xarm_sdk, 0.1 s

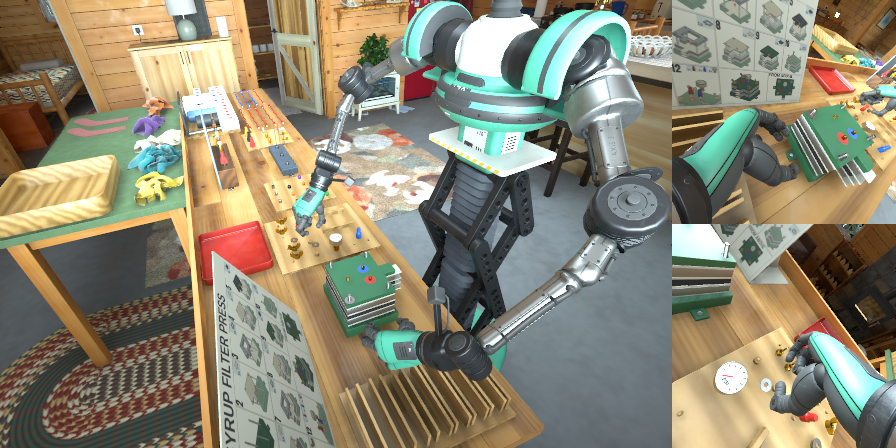R 444 -181 60, 0 0 -100, 94 35 0, 20, tips 17 22 107, 17 71 108, 6 44 74, -10 40 66, -22 39 59. L 449 246 87, -35 -76 -56, -94 30 17, 45, tips 15 -17 124, 24 -77 125, 7 -77 125, -10 -40 66, -21 -40 59. Base. Camera 735 661 719, -33 -74 -58, -90 44 -5
right.set_servo_cartesian([444.2, -181.1, 59.5, 179.9, -0.1, 110.6])
right.set_gripper_position(177)
right.move_thumb(16.8, 22.4, 106.5)
right.move_index(16.7, 71.2, 107.6)
right.move_middle(6.1, 43.6, 74.3)
right.move_ring(-10.0, 39.7, 65.6)
right.move_little(-21.6, 39.2, 59.5)
left.set_servo_cartesian([448.8, 245.8, 87.3, 162.6, -54.3, -93.6])
left.set_gripper_position(396)
left.move_thumb(14.8, -16.9, 124.4)
left.move_index(23.8, -76.7, 125.3)
left.move_middle(6.6, -76.5, 125.4)
left.move_ring(-10.0, -40.4, 66.2)
left.move_little(-21.3, -39.6, 59.4)
base.move(0.0, 0.0, 0.0)

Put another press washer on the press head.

right.set_servo_cartesian([441.7, -199.2, 52.2, 180.2, 0.1, 110.1])
right.set_gripper_position(180)
right.move_thumb(16.4, 22.5, 106.5)
right.move_index(16.9, 71.8, 107.4)
right.move_middle(6.1, 43.7, 73.8)
right.move_ring(-10.0, 39.5, 64.9)
right.move_little(-21.4, 39.1, 58.8)
left.set_servo_cartesian([448.8, 246.0, 87.0, 162.6, -54.3, -93.5])
left.set_gripper_position(399)
left.move_thumb(15.0, -17.0, 124.5)
left.move_middle(6.7, -76.5, 125.4)
left.move_ring(-10.1, -40.5, 66.4)
left.move_little(-21.7, -39.6, 58.8)
base.move(0.1, -0.2, 0.0)
